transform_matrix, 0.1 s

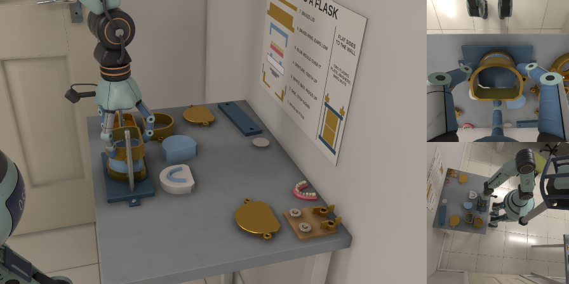R 287 54 97, 0 0 -100, 49 87 0, 78, tips 0 -49 146, 39 22 147, -41 22 147. Base. Camera 245 -788 605, 24 82 -53, 96 -27 3
matrix: -0.871 0.491 0.002 0.287 0.491 0.871 -0.001 0.054 -0.003 0.000 -1.000 0.097; gripper: 0.078; thumb: 0.000 -0.049 0.146; index: 0.039 0.022 0.147; middle: -0.041 0.022 0.147
base: 0.000 0.000 0.000

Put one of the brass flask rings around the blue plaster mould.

matrix: -0.872 0.490 0.004 0.287 0.490 0.872 -0.001 0.054 -0.004 0.001 -1.000 0.092; gripper: 0.064; thumb: 0.000 -0.035 0.145; index: 0.016 0.011 0.141; middle: -0.017 0.011 0.141
